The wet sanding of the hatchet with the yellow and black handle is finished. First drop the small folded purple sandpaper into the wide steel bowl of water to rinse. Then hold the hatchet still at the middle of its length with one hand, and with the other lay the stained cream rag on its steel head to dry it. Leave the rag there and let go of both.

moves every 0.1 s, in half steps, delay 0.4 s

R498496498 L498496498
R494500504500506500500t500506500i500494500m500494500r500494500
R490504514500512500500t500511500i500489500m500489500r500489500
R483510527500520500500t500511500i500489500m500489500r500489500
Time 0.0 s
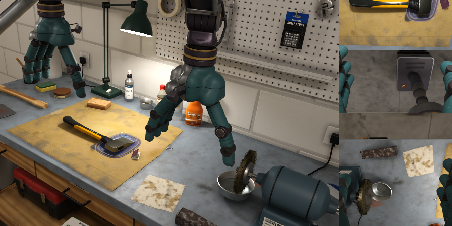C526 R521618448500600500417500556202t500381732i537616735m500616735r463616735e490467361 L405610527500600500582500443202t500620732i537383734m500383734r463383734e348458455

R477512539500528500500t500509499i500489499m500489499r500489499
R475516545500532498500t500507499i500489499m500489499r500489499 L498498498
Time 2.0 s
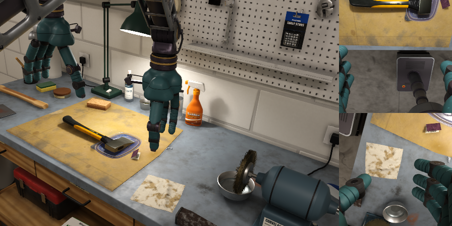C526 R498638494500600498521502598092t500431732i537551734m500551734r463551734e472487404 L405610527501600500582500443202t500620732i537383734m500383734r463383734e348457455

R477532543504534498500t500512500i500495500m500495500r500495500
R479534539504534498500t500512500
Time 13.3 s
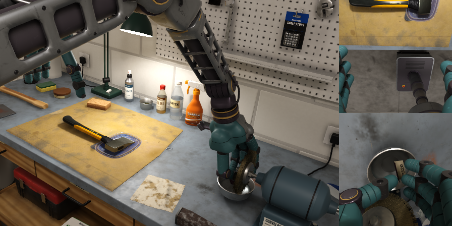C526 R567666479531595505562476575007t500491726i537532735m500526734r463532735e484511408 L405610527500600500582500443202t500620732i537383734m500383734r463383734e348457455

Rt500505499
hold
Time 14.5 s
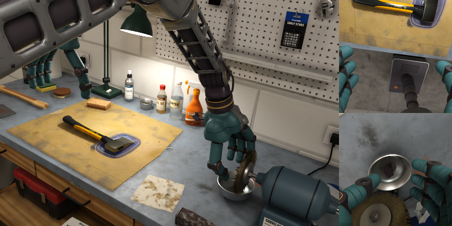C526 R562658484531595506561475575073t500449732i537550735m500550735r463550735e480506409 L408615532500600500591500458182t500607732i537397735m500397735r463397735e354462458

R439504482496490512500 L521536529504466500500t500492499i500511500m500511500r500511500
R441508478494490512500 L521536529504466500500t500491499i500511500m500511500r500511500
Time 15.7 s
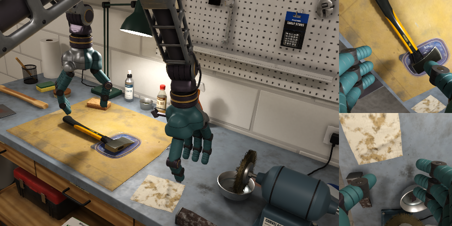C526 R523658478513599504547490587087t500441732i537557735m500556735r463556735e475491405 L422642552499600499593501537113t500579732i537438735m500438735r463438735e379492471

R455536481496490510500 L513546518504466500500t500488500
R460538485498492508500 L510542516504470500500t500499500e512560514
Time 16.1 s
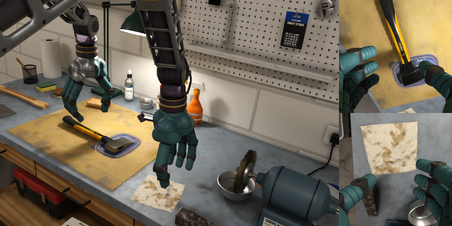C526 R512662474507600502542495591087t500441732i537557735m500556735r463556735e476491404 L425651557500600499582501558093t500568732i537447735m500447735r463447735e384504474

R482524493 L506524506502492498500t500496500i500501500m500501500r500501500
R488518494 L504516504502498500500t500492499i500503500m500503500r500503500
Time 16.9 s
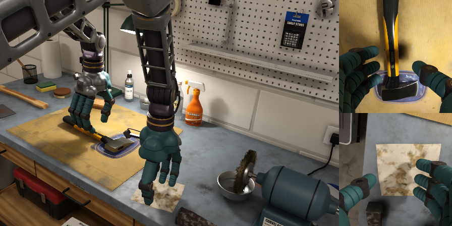C526 R499677470500600500535500594087t500441732i537557735m500556735r463556735e478498407 L429667563499600499559501580072t500552731i537452735m500452735r463452734e389521477

hold
L500494498
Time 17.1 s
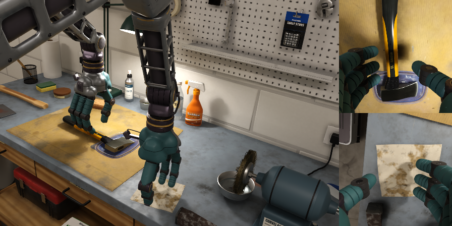C526 R499677470500600500535500594087t500441732i537557735m500556735r463556735e478498407 L429668564500600500559500580074t500553732i537450735m500450734r463450734e389521477

R500498498 L500492496
L498492496
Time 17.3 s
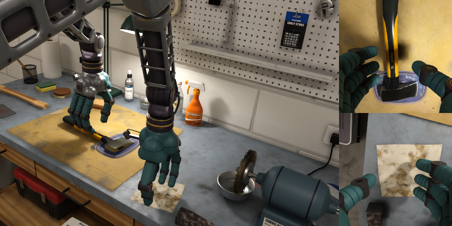C526 R498677469500600500535500594087t500441732i537557735m500556735r463556735e478498407 L429668564500600500559500580074t500553732i537450734m500450734r463450734e388520477

R500496498 L498494496
hold
hold
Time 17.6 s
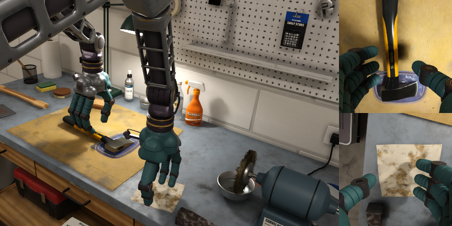C526 R499677470500600500535500593087t500441732i537557735m500556735r463556735e478498407 L429667564500600500559500580074t500553732i537450734m500450734r463450734e388520477

R500498498
R500504498
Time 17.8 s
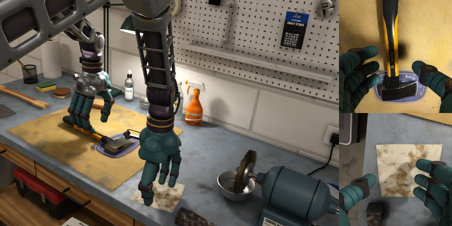C526 R499677470500600500535500594087t500441732i537557735m500556735r463556735e478499407 L429667563500600500559500580074t500553732i537450734m500450734r463450734e388520477

R498508498500502500500
R498508498
R498506498
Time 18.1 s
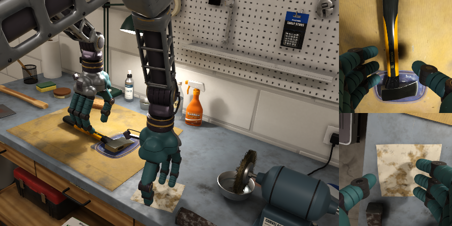C526 R499677470500600500535500594087t500441732i537557735m500556735r463556735e478499407 L429667563500600500559500580074t500553732i537450734m500450734r463450734e388519477

R498508496
R500508496
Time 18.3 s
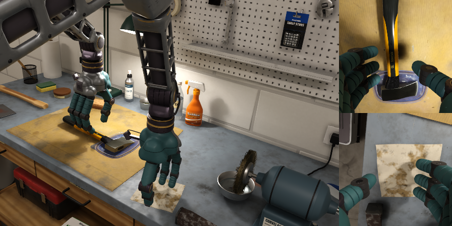C526 R499677470500600500535500594087t500441732i537557735m500556735r463556735e478499407 L429667563500600500559500580074t500553732i537450734m500450734r463450734e388519477

R500508498
R500508498
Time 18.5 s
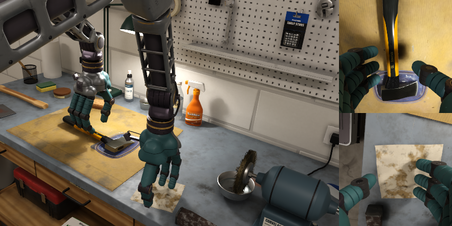C526 R499679470500600500536500593087t500441732i537557735m500556735r463556735e478500408 L429667563500600500559500580074t500553732i537450734m500450734r463450734e388519477

R498508498
R498496496
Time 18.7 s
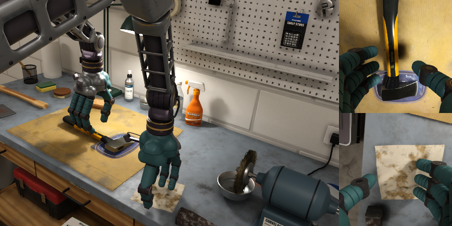C526 R499680469500600500536500593087t500441732i537557735m500556735r463556735e478501408 L429667563500600500559500580074t500553732i537450734m500450734r463450734e388519477

Rr500502500
Rr500501500
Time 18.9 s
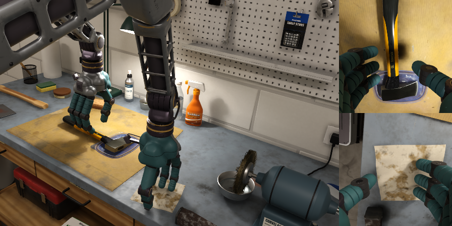C526 R499681470500600500536500593087t500441732i537557735m500556735r463556735e478502409 L429667563500600500559500580074t500553732i537450734m500450734r463450734e388519477

hold
hold
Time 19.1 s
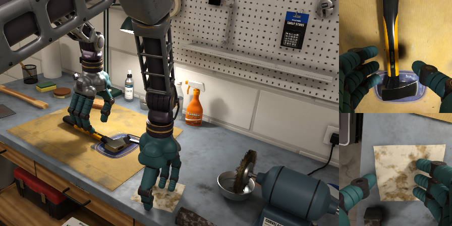C526 R499681470500600501536499593087t500441732i537556735m500556734r463555734e478502409 L429667563500600500559500580074t500553732i537450734m500450734r463450734e388519477

hold
R500498498500502500500t500504500i500496500m500496500r500496500 L490502496500498500500t500497500i500504500m500504500r500504500
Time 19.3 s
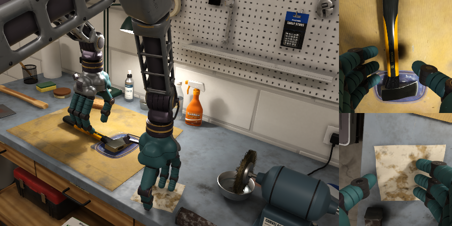C526 R499681469500600500536500593087t500441732i537557735m500556735r463556734e478502409 L429667563500600500559500580074t500553732i537450734m500450734r463450734e388520477

R500500498t500509500i500490500m500491500r500491500 L480512497500496500500t500496500i500505500m500505500r500505500
Rt500512500i500488500m500488500r500488500 L478524499500496500500t500495500e502530506
Rt500512500i500488500m500488500r500488500 L482530499500496500500t500495500i500505500m500505500r500505500e512538502
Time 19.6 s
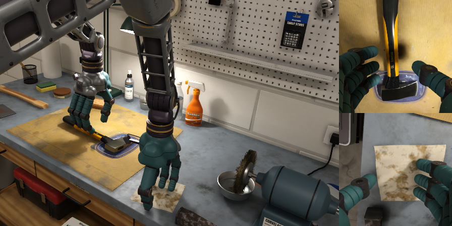C526 R499681469500600500536500593087t500441732i537557735m500556735r463556734e478502409 L429667563500600500559500580074t500553732i537450734m500450734r463450734e388520477

Rt500512500i500488500m500488500r500488500 L488532496t500495500i500505500m500505500r500505500e510540504
Rt500512500i500488500m500488500r500488500 L492532496t500495500i500505500m500505500r500505500e502538506
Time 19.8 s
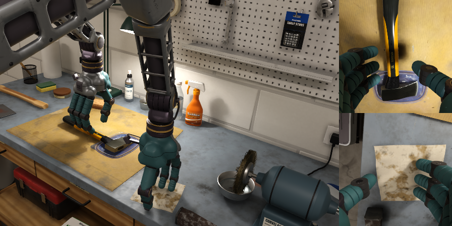C526 R499681469500600500536500593087t500441732i537557735m500556735r463556734e478502409 L429667563500600500559500581074t500553732i537450734m500450734r463450734e388519477

Rt500512500i500488500m500488500r500488500 L496524498502500500500t500495500i500505500m500505500r500505500e502534506
Rt500512500i500488500m500488500r500489500 L500516498t500496500i500505500m500505500r500505500e504530504
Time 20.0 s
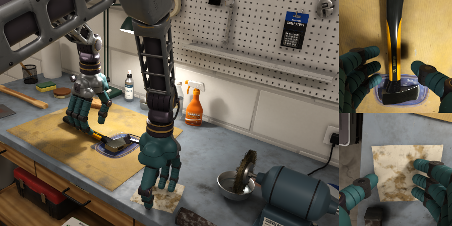C526 R499681470500600500537500593074t500447732i537549735m500550735r463550734e478502409 L426670563500600500558500582067t500550732i537454734m500454734r463454734e388521478

Rt500512500i500488500m500488500r500489500 L502506498t500496500i500505500m500505500r500505500e504524502
Rt500512500i500488500m500488500r500489500 L500500496t500496500i500505500m500505500r500505500
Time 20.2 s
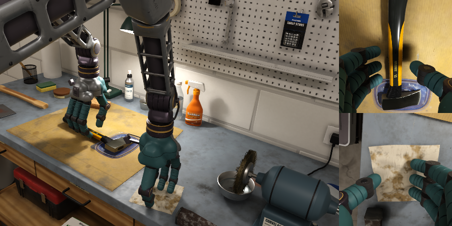C526 R499681470500600500537500593061t500454732i537543735m500543735r463543734e478502409 L425674563500600499557500582062t500547732i537457734m500457734r463457734e389524478

Rt500501500i500499500m500499500r500500501 Lt500496500i500505500m500505500r500505500
Rt500511496i500494498m500495498r500495498 Lt500496500i500505500m500505500r500505500
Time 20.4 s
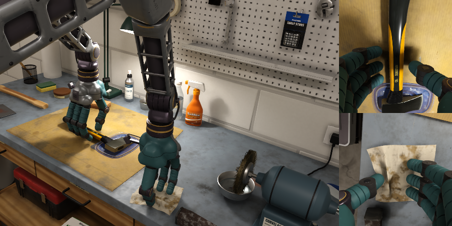C526 R499681470500600500537500593047t500461732i537536735m500536735r463536734e478502409 L424678563500600500557500582057t500544732i537459734m500459734r463459734e389526478

Rt500521491i500489496m500489496r500489496 Lt500496500i500505500m500505500r500505500
Rt500529488i500484495m500484495r500484495 Lt500496500i500505500m500505500r500505500
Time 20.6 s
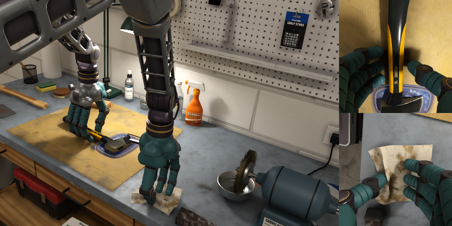C526 R499681470500600500537500593033t500467732i537529735m500529735r463530734e478502409 L425679563500600500557500582051t500542732i537462734m500462734r463462734e389527478

Lt500496500i500505500m500505500r500505500
Rt500513495i500492498m500492498r500492498 Lt500496500i500505500m500505500r500505500
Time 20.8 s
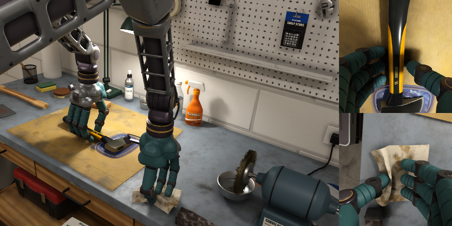C526 R499681470500600500537500593022t500473732i537523735m500523735r463525734e478502409 L424679563500600500557500582046t500540732i537465734m500465734r463465734e389527478

Rt500508497r500497500 Lt500496500i500505500m500505500r500505500
Rt500504499i500500501m500491498r500501501 Lt500496500i500505500m500505500r500505500
